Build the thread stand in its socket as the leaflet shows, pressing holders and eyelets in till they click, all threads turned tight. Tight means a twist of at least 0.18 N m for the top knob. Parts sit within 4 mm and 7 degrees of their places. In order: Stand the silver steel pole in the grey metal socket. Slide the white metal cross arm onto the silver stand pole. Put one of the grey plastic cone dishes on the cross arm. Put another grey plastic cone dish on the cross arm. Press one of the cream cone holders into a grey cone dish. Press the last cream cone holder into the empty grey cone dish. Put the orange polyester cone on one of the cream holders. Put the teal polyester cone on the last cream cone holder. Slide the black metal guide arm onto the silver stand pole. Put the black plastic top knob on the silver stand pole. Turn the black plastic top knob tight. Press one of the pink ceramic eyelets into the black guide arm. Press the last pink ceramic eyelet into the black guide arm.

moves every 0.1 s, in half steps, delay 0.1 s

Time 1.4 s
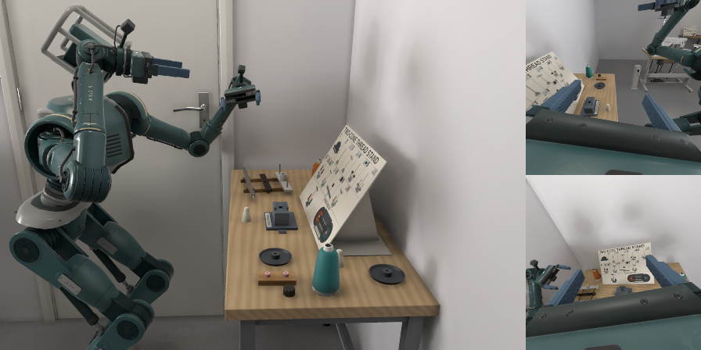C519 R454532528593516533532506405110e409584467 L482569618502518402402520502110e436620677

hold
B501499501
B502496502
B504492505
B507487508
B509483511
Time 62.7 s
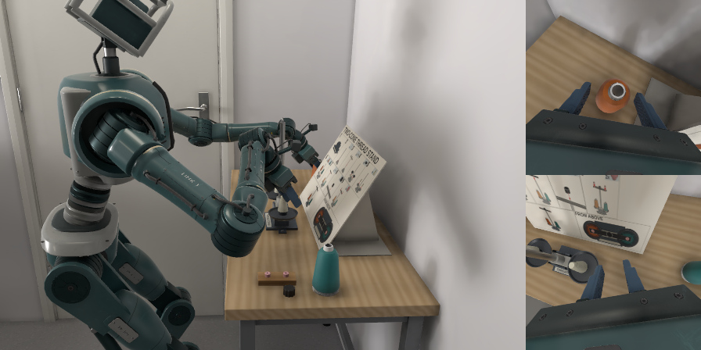C519 R522618521547583529552501415035e491594433 L556632633561577521533500406078e447595626

L500500500
hold
L500500500500498500496
hold
L500500500500500500496
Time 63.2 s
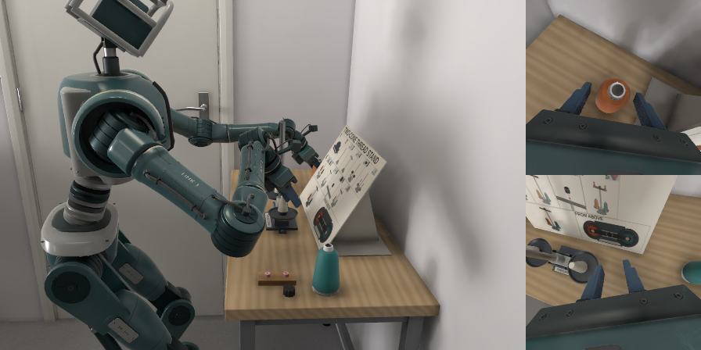C519 R522618521547583529552501415035e491594433 L556633633561577521534500406074e447596626

hold
L500500500500500500496
hold
L500500500500500500496
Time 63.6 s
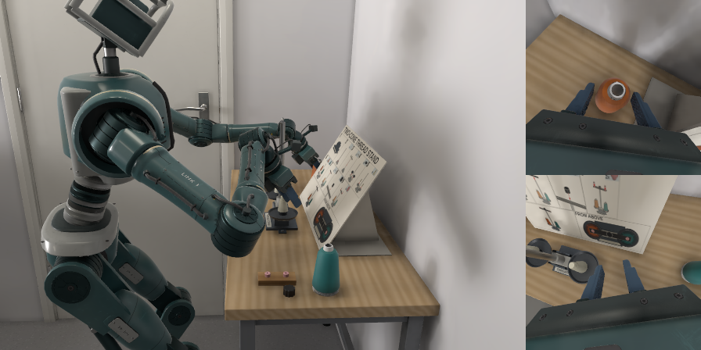C519 R522618521547583529552501415035e491594433 L556633633561577522534500406066e447596626

hold
L500500500500500500496
hold
L500500500500500500496
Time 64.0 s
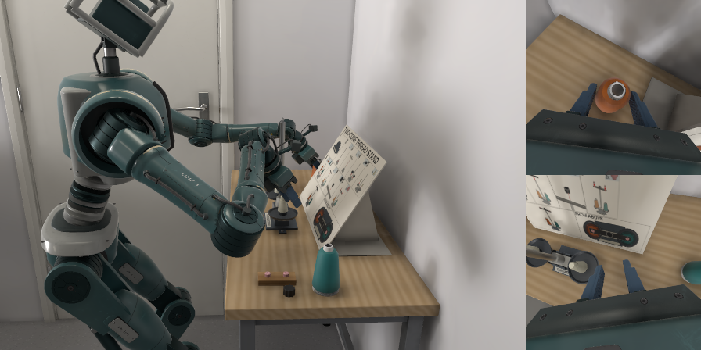C519 R522618521547583529552501415035e491594433 L556633633561577522534500406058e447596626

hold
L500500500500500500496
hold
L500498500
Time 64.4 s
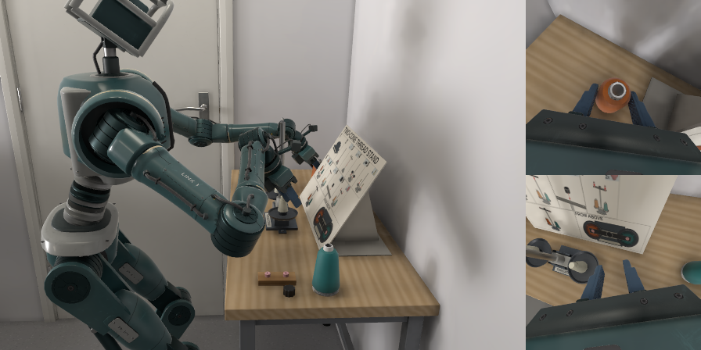C519 R522618521547583529552501415035e491594433 L556633633561577522534500406053e447596626

L500486500
L497470500
L482446500500504500500
L462428495500506500500
L448418481498510501500
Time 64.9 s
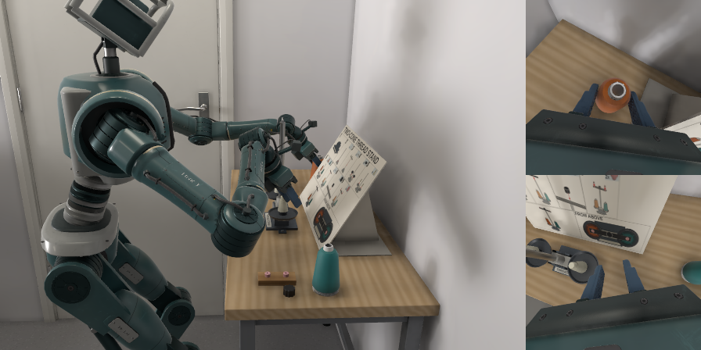C519 R522618521547583529552501415035e491594433 L554627633561577521533500406053e446594628

L444418461497514500500
L444426440498516501500
L444440421500516500500
L444452408500516500500
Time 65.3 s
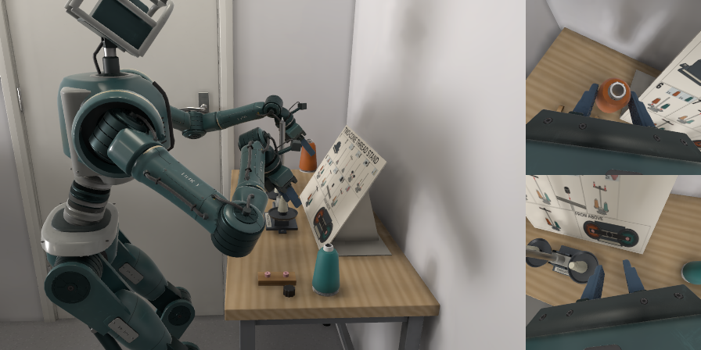C519 R522618521547583529552501415035e491594433 L543610625562577515525499403053e439591635

L440462407500514500500
L440468404500514500500
L442474400500516500500
L445478397498516501500
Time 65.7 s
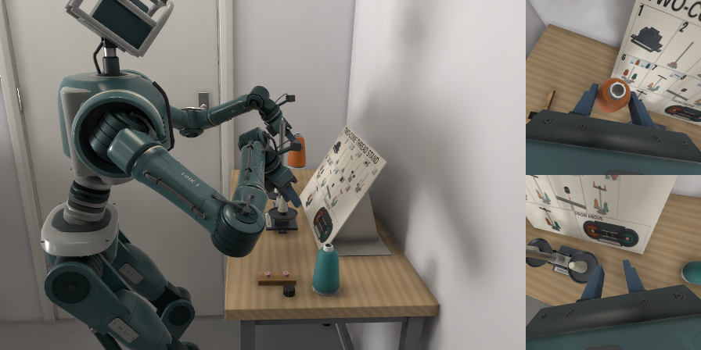C519 R522618521547583529552501415035e491594433 L531602606564577509514499401053e437590636

L445480397498516501500
L449486405500516500500
L457496418502512499500
L474512451500508500500
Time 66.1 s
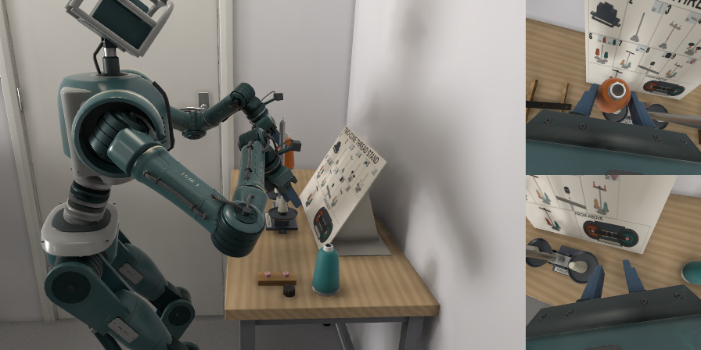C519 R522618521547583529552501415035e491594433 L520598585564577502503500400053e440592634

L490524479
L499518498
hold
L500500500
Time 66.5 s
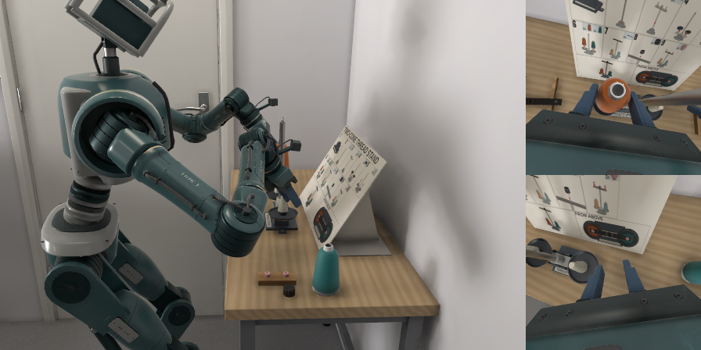C519 R522618521547583529552501415035e491594433 L517601579564577499499500400053e441594632

L500500500
hold
L498502501
L498506501
L500514500
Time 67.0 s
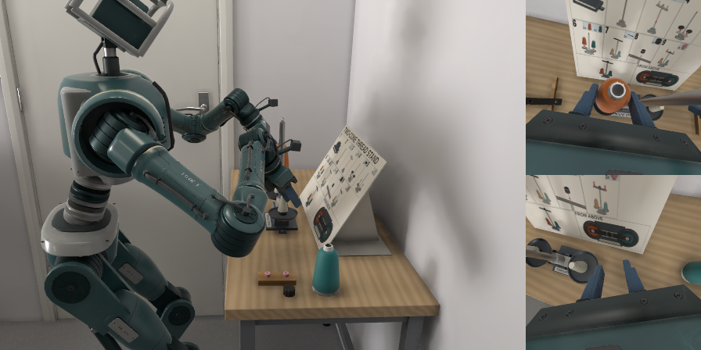C519 R522618521547583529552501415035e491594433 L517602579564577499499500400053e441594632

L500520500
L500534500
L498546501
L500554500502500499506
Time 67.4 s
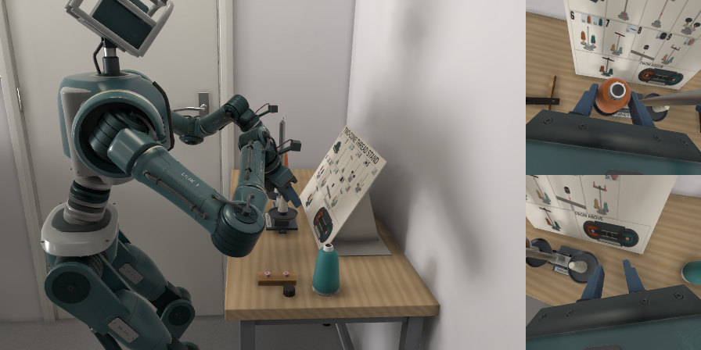C519 R522618521547583529552501415035e491594433 L517607579564577499499500400053e438596632

L499552498
L500540500
L498524501
L500510500
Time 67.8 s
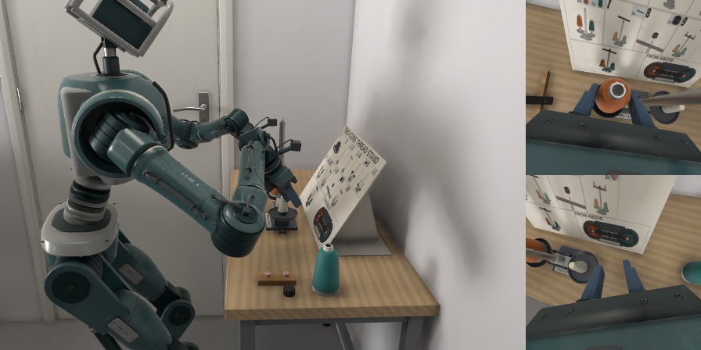C519 R522618521547583529552501415035e491594433 L517617579564577500499500400053e434600632

hold
hold
R504500486500504500540 L500502500498500501525
R508500470500508500540 L499498498
R516500442500514500540 L493488501
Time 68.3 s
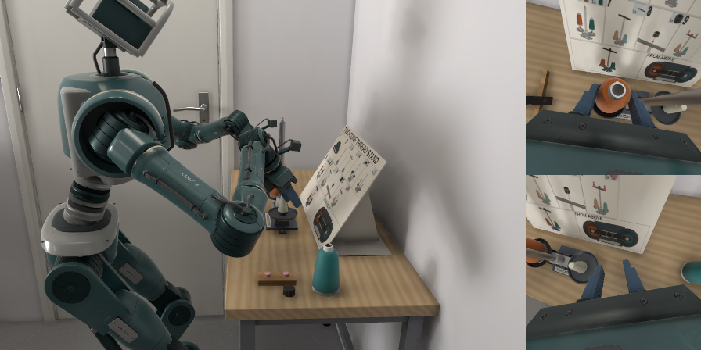C519 R523618520548583529551501414037e491594432 L517618579564577500500500400055e434600632

R523500418500520500532 L486472499
R527500399500526500500 L473448502
R530500389500528500500 L464430507500502500500
R531500385499530498500 L466428531501512504500
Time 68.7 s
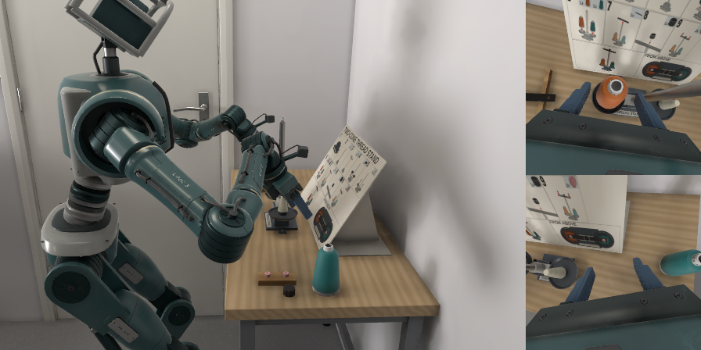C519 R527618504551583522539501408073e485590421 L514612579564577499499500400078e434598633

R530500386499530498500 L472436557502524509500
R528500393500528500500 L479448575502532512500
R524500404500524500500 L485460575502532512500
R519500429499518498500 L491472557501524510500
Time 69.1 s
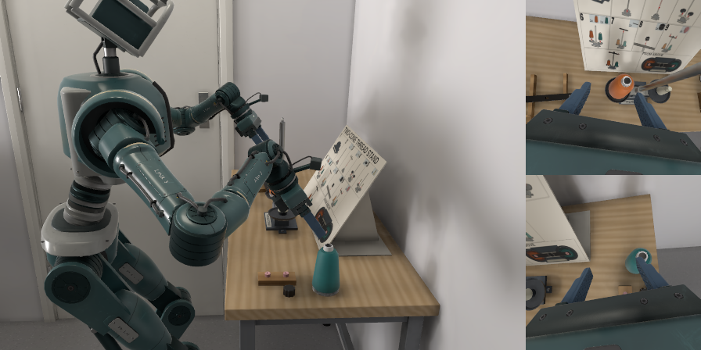C519 R534618481555583511518501402078e475583406 L507598589560580491485500401078e427588642

R512500456499512498500 L494482536501516507500
R505500481 L499492517
L500498506
R500500500
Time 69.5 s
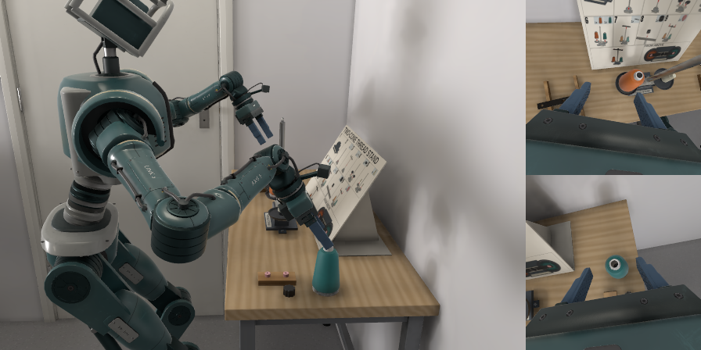C519 R537618470556582505509500400078e471579401 L506594598554583484472500404078e422583646

hold
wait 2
R503512500
R506526500
R508542501
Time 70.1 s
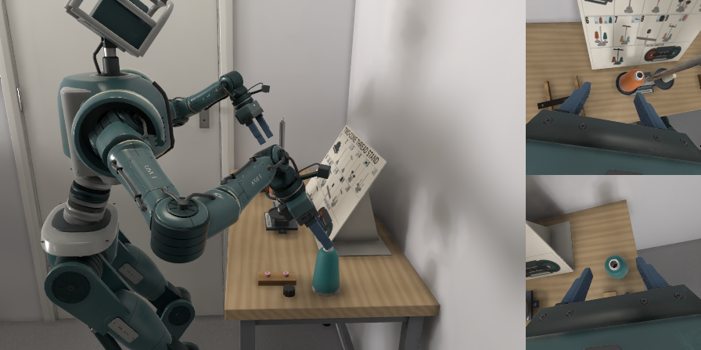C519 R537618470556582505509500400078e471579401 L505594598554583484472500404078e422583646

R511550501
R511552501
R511546501
R508536501
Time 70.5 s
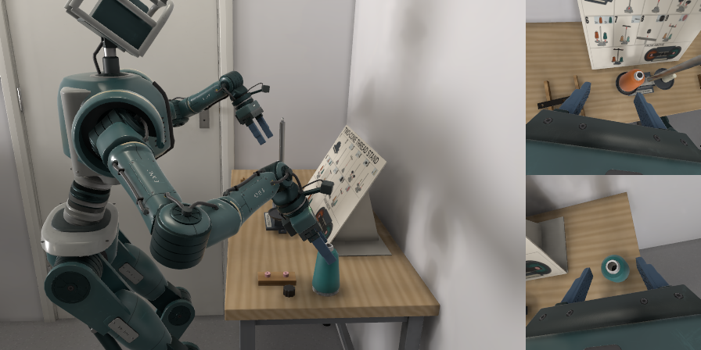C519 R539628470556582505509500400078e470583403 L505594598554583484472500404078e422583646

R506526500
R503516500
R500506500
hold
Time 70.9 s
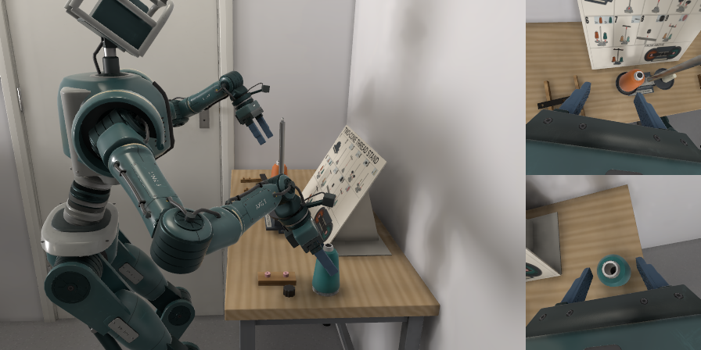C519 R541634471556582505509500400078e470585404 L505594598554583484472500404078e422583646

hold
R500500500500500500496
hold
hold
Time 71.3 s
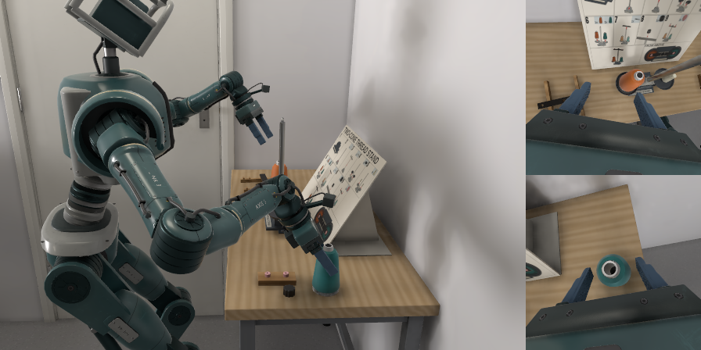C519 R541634471556582505509500400074e470585404 L505594598554583484472500404078e422583646

R500500500500500500496
hold
R500498500500500500496
hold
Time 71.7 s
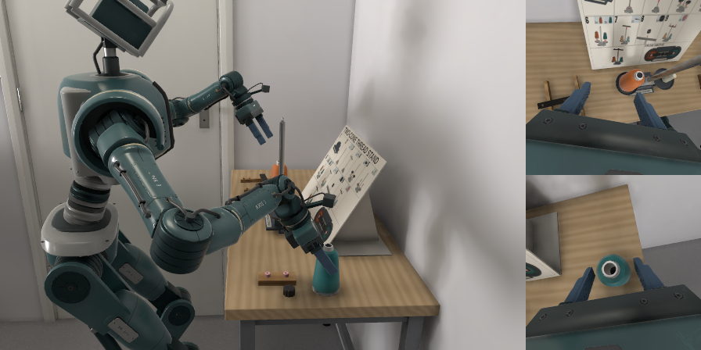C519 R541634471556582505509500400066e470585404 L505594598554583484472500404078e422583646

R500500500500500500496
hold
R500500500500500500496
hold
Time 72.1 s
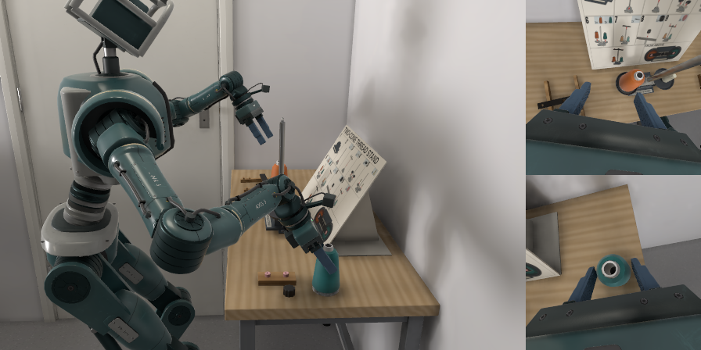C519 R541634470556582505509500400058e470585404 L505594598554583484472500404078e422583646

R500500500500500500496
hold
R500500500500500500496
hold
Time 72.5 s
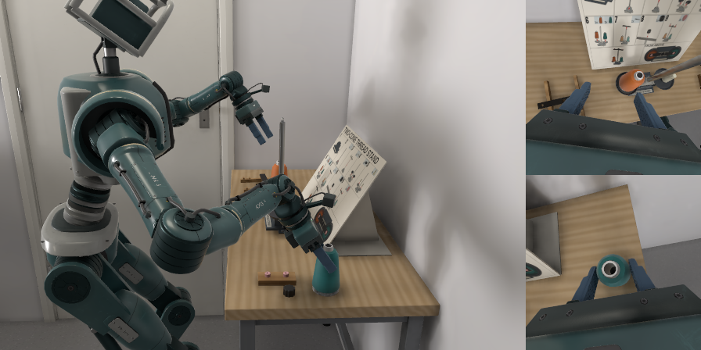C519 R541634470556582505509500400053e470585404 L505594598554583484472500404078e422583646

hold
R500498500
R500488500500500500496
R500476503
R494460521500496500500
R488452544500490500500
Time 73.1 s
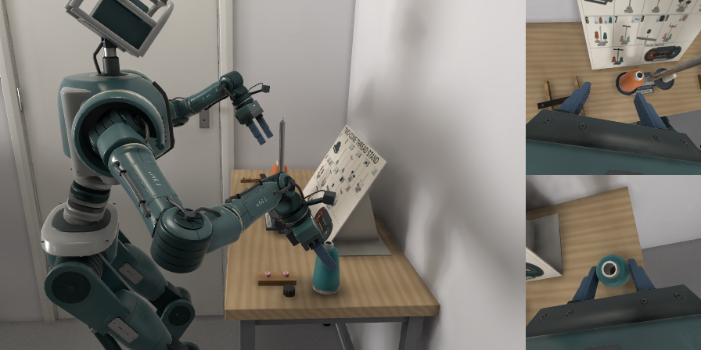C519 R541632471556582505509500400053e471584403 L506594598554583484472500404078e422583646

R481450571502484499500
R475456589502480499500
R472460597500476500500
R472460597500476500500
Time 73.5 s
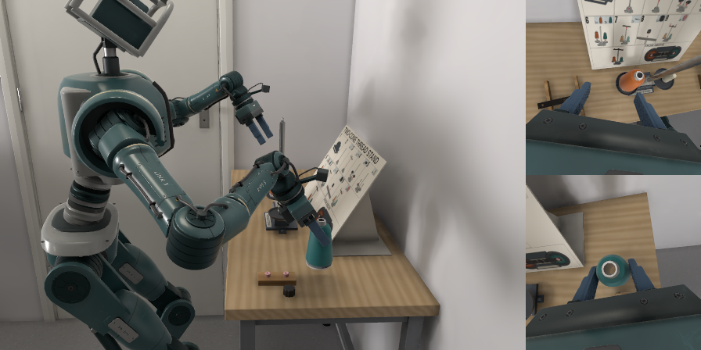C519 R537622484556582512519501402053e477586409 L505594598554583484472500404078e422583646

R472460597500476500500
R472460597500478500500
R472460597501478502500
R472462597501476502500e543508576
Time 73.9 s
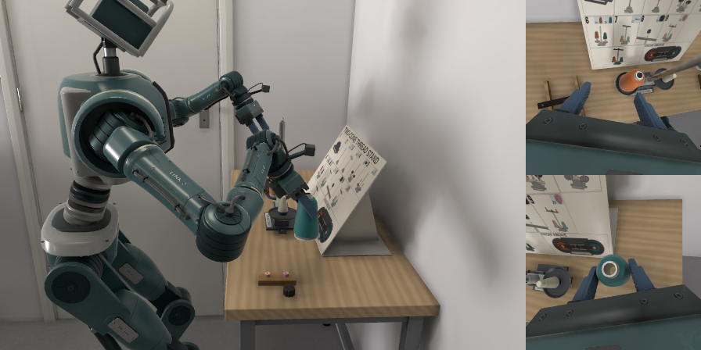C519 R530614504553582520536500407053e487589422 L505594598554583484472500404078e422583646

R472460597500476500500
R472460597502478499500
R470460595502478499500
R471462593500478500500
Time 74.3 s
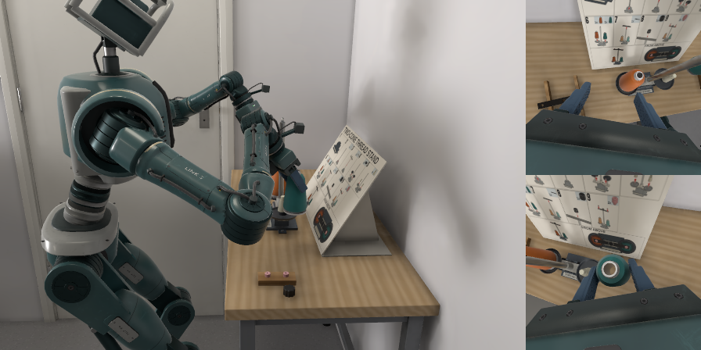C519 R524606524549582529551500414053e496589439 L505594598554583484472500404078e422583646

R474472584500480500500
R480486569500482500500
R487504540
R495516512503496500500
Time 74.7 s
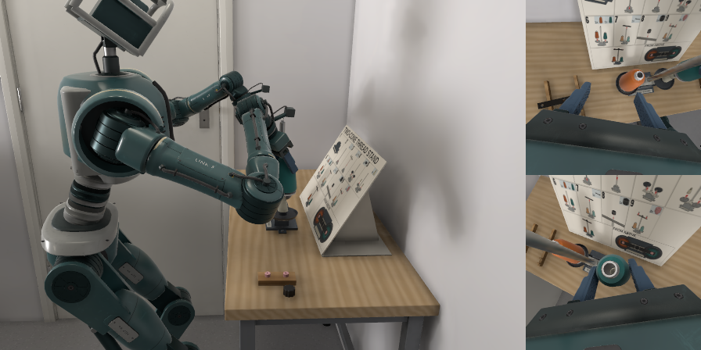C519 R518600542544582536563500422053e501586454 L505594598554583484472500404078e422583646

R500516500
hold
R500500500
hold
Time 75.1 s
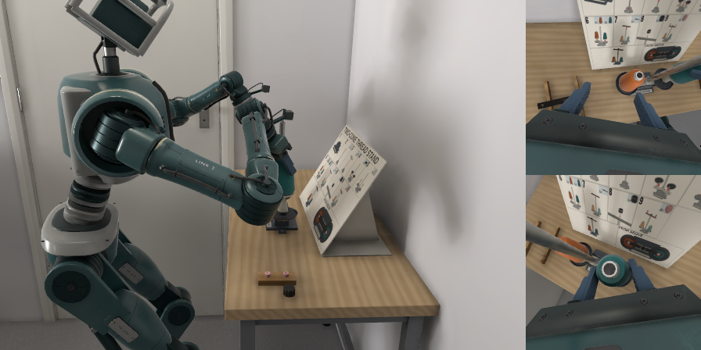C519 R518603544543582537565501424053e500588454 L506594598554583484472500404078e422583646

hold
R499502498
R499506498497500500500
R499512498
R500518500
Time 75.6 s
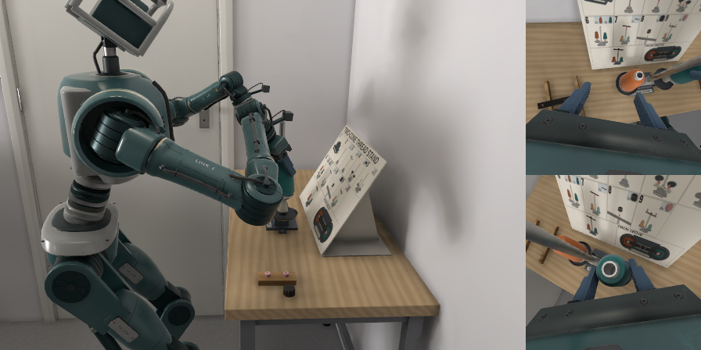C519 R517604543543583536564500424053e500588454 L505594598554583484472500404078e422583646

R500534500
R500548500e487530490
R500554500
R500552500
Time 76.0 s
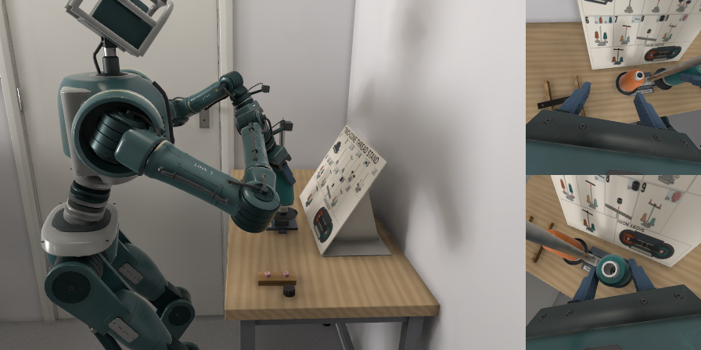C519 R517612543543583536565500424053e499591453 L505594598554583484472500404078e422583646

R500538500
R499524498
R500510500
R500504500
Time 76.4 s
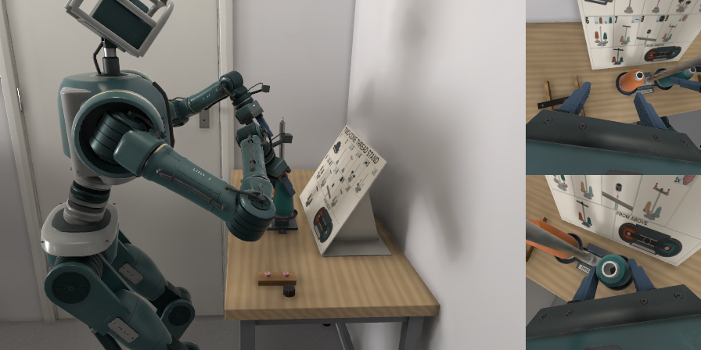C519 R517619543543582537565500424053e496595451 L506594598554583484472500404078e422583646

hold
hold
R500502500500500500525 L502510509500508500496
R500500500 L501522520500516500500
R496488498 L501542538499530498496
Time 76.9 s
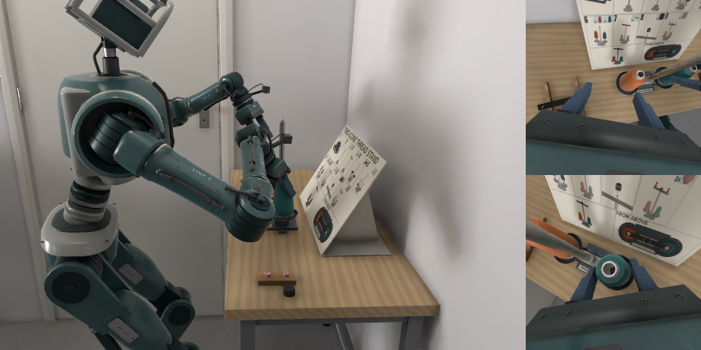C519 R517619543543582537565500424062e496596451 L506595599553583482469500405074e421583646

R489472493 L501558554499542498500
R483450486 L503572566499552498496
R478434474 L502578571499558498500
R482440447498508501500 L500580575499560498496
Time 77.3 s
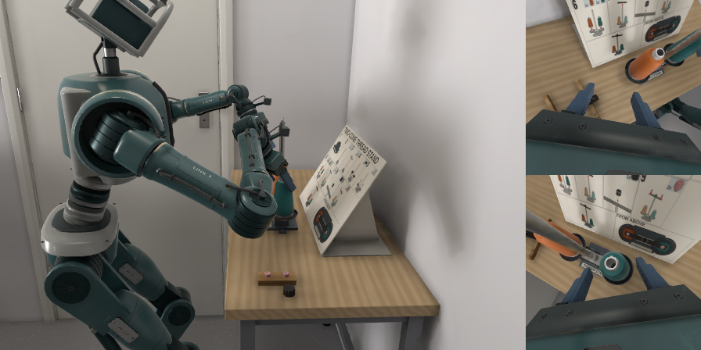C519 R515611541543582537565500424078e497593451 L506608610546582466441499419066e411583648

R493462420500514503500 L500580575499560498500
R504486408500518503500 L499582574500560497496
R508500410498518504500e474500428 L499582574500560497500
R506504432497512503500 L498578572502556499496
